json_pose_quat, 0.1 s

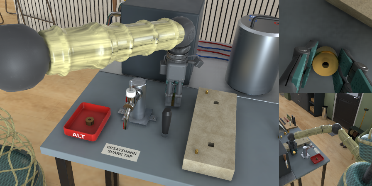R 827 107 25, 1 0 -100, 11 -99 0, 37. Camera 858 -672 595, -15 80 -59, 98 20 3
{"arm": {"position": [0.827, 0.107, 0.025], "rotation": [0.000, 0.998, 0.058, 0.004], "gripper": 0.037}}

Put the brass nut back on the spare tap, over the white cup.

{"arm": {"position": [0.823, 0.100, 0.062], "rotation": [0.000, 0.994, 0.106, 0.005], "gripper": 0.000}}
